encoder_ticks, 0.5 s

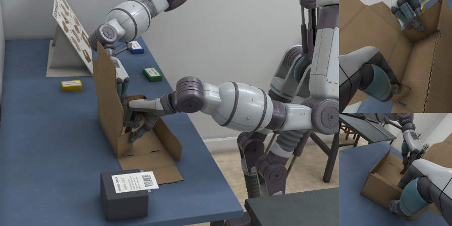R joints 65 26 -69 74 103 -56 -68, 687 44 51, -1 23 -97, -7 97 23, 0, tips 23 44 152, 24 71 153, 9 56 76. L joints 20 24 -5 101 45 -53 -46, 701 262 54, 41 4 -91, -66 70 -27, 0, tips 21 -50 152, 25 -66 155, 9 -56 78. Torso joints 542. Base. Camera 1015 1542 877, -28 -83 -49, -95 29 6
2786,2349,1266,2892,3221,1414,1270,0,23,44,152,24,71,153,9,56,76,2277,2319,1995,3198,2560,1442,1527,0,21,-50,152,25,-66,155,9,-56,78,542,0,0,2048

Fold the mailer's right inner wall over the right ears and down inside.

2743,2349,1326,2872,3298,1400,1185,0,23,50,150,25,66,152,9,56,80,2277,2320,1996,3199,2563,1441,1527,0,36,-77,141,32,-34,139,9,-56,78,542,0,0,2048
